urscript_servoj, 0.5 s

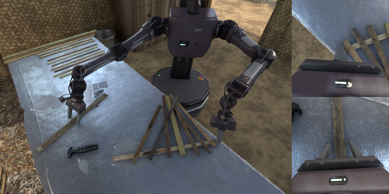R joints 58 47 -13 31 -53 -46 -125, 644 -639 17, 42 -22 -88, -46 -89 0, 63. L joints 84 32 -91 73 -58 -20 -61, 689 160 24, 50 -5 -86, -10 -99 0, 0. Torso joints 281. Camera 1210 -150 827, -70 -9 -71, -12 99 0
servoj([1.0051, 0.8174, -0.2228, 0.5334, -0.9280, -0.8013, -2.1854]) # right
rq_move(108) # right
servoj([1.4592, 0.5662, -1.5807, 1.2799, -1.0129, -0.3548, -1.0609]) # left
rq_move(255) # left
set_torso([0.281])

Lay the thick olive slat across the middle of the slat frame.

servoj([0.9905, 0.8221, -0.2193, 0.5534, -0.9331, -0.7956, -2.1711]) # right
rq_move(249) # right
servoj([1.4560, 0.5639, -1.5827, 1.2756, -1.0103, -0.3527, -1.0632]) # left
rq_move(254) # left
